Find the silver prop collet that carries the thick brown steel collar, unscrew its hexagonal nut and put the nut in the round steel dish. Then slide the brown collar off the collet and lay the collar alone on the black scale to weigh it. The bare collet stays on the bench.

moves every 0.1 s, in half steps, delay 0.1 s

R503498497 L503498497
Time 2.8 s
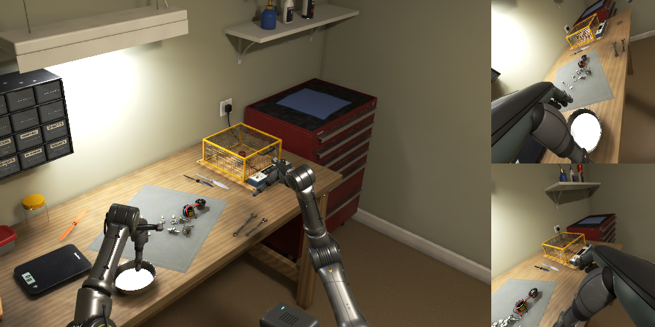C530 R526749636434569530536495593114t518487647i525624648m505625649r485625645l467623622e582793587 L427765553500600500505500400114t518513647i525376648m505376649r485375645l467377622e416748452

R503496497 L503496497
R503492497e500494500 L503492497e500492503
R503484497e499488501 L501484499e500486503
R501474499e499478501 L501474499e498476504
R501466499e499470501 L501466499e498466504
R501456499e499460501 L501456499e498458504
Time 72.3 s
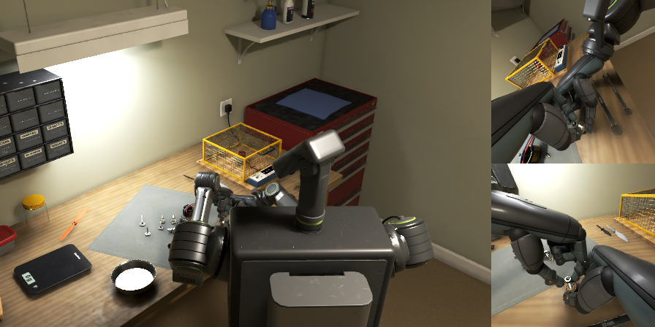C530 R491804650441572462446500584010t519537648i519575649m508553575r488551567l474550561e574753573 L490797649499600500456499410007t517461647i518426649m508448578r488450571l474452564e466779551

L499496499500610497500i500499500r500499504l501502504
L499494499500610497500m500500506r500500502l501502504
L500494497500604497500r500500502l501501503
L501492499501578496500t500500501m499500503r500501502
Lm499500502
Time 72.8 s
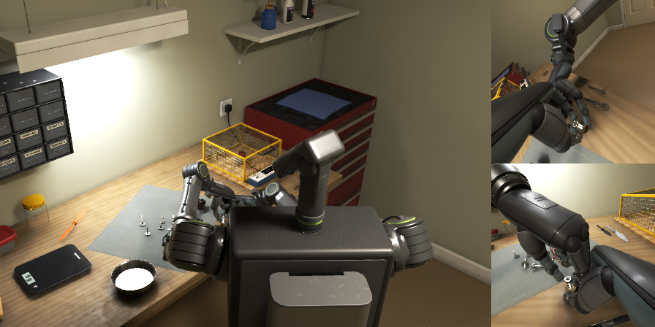C530 R491805650441572462446500584010t519537648i519575649m508553575r488551567l474550561e574753573 L490797649499600500408499460010t518465647i518424649m508448587r488451576l474453570e458767561

Lr500501503l500500501
Lr500501503
Lr500501503
Rt499513496
Lt500497500r500499501
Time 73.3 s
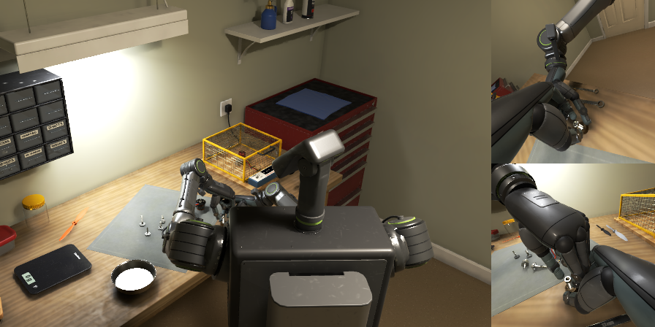C530 R491805650441572462446500584010t519537648i519575649m508553575r488551567l474550561e574753573 L490797649501600500404501473010t518464648i518424649m507449588r488453579l474453571e457762565

Lt500494500i500504500r500499500
Lt500494500
Lt500494500i500504500
Lt500495500i500504500
Lt500495499i500504500
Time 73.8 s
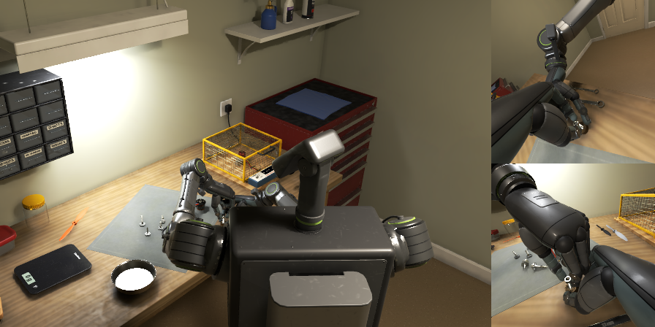C530 R491805650441571462446500584010t519537648i519575649m508553575r488551567l474550561e574753573 L490797649501600500404501473001t518458648i519428649m507449588r488453579l474453571e457762565

Lt500498499i500501500
Lt501495498i501504498m500500499r500499499l501500499
Lt501492498i501507498m500500496r500500496l501500497
Li501506498
L503498497499498501500t500493498i500504499m500500496r500500496l501500497
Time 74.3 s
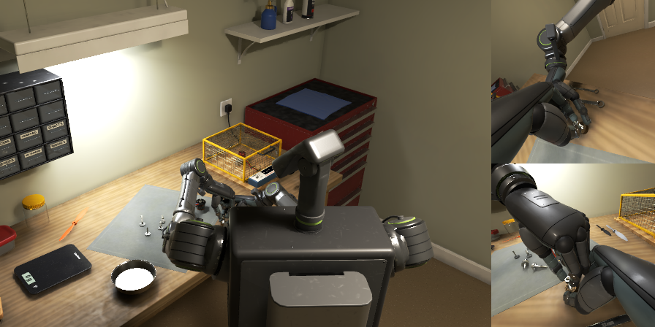C530 R491805650441572462446500584010t518537648i519575649m508553575r488551567l474550561e574753573 L490797649501600500404501473000t518456648i519430649m507448586r488453576l475453569e457762565

L503498497499480501500t500495498i500503499m500500496r500500497l500500497
L503498497499458501500i500502499r500499497
L503498497500440500500t501495499m500500497l500499498
L503498497501432501500r499498499l500499499
L501498499503428500500m500500499
